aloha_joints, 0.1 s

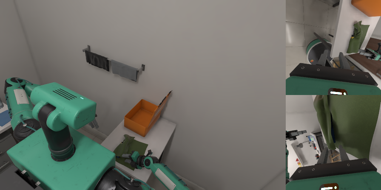R joints 43 54 -80 121 92 -30 41, 395 -54 46, -1 85 -53, 1 -53 -85, 36. L joints 97 70 -119 122 -76 48 -139, 449 249 113, 0 -51 -86, 1 -86 51, 39. Torso joints 653. Base. Camera -138 -368 1063, 72 33 -61, 49 -87 10
[1.700, 1.223, -2.076, 2.133, -1.320, 0.830, -2.429, 0.36, 0.748, 0.942, -1.388, 2.116, 1.604, -0.529, 0.718, 0.33, 0.653, 0.000, 0.000, 0.000]

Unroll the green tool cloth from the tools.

[1.700, 1.224, -2.076, 2.134, -1.320, 0.830, -2.429, 0.36, 0.749, 0.918, -1.396, 2.111, 1.566, -0.525, 0.754, 0.33, 0.653, 0.000, 0.000, 0.000]
